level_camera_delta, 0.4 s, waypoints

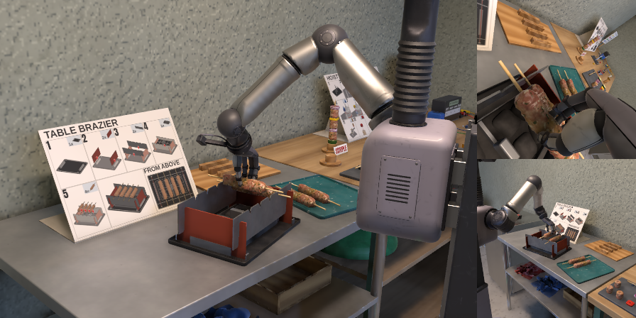R 22 502 1405, 1 100 0, 43 0 90, 19, tips 13 23 104, 18 55 105, 3 54 105, -10 51 103. Base. Camera 641, 1 30 95, 100 -2 0

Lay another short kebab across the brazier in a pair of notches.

R497509497500499501485t500514496i500492497m500498499r500497499 B500500500
